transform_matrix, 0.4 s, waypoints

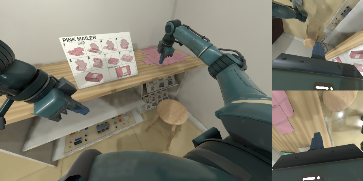R 577 -445 911, 24 -4 -97, -96 11 -24, 0. L 333 43 940, 10 -36 -93, 97 26 0, 0. Base. Head -25 42. Camera 105 -35 1183, 67 -31 -67, -42 -91 0
right matrix: -0.120 -0.964 0.236 0.577 -0.993 0.114 -0.039 -0.445 0.011 -0.239 -0.971 0.911; gripper: 0.000
left matrix: -0.238 0.967 0.095 0.333 0.898 0.256 -0.359 0.043 -0.371 0.000 -0.929 0.940; gripper: 0.000
base: 0.000 0.000 0.000
head: -0.437 0.732

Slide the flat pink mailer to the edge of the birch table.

right matrix: -0.118 -0.964 0.238 0.577 -0.993 0.113 -0.034 -0.446 0.006 -0.240 -0.971 0.911
left matrix: -0.237 0.967 0.096 0.334 0.899 0.256 -0.356 0.043 -0.369 0.002 -0.929 0.939
base: 0.020 -0.012 0.009
